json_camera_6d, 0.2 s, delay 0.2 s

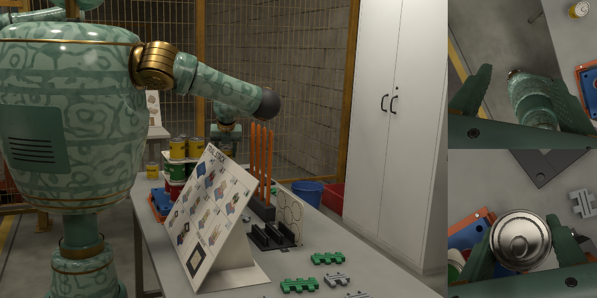R 6 17 1606, -2 79 62, 100 1 1, 52. L -536 -294 1615, 4 90 43, 97 6 -23, 66. Base. Camera 563, 1 -97 -23
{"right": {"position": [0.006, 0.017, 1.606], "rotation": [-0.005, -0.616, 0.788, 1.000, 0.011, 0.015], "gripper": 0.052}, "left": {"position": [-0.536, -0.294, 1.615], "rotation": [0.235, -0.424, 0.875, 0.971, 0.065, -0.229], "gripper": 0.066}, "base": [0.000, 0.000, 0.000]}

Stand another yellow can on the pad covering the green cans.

{"right": {"position": [-0.042, -0.063, 1.570], "rotation": [0.194, -0.603, 0.773, 0.978, 0.059, -0.200], "gripper": 0.040}, "left": {"position": [-0.537, -0.294, 1.615], "rotation": [0.235, -0.425, 0.874, 0.971, 0.065, -0.229], "gripper": 0.066}, "base": [0.000, 0.000, 0.000]}
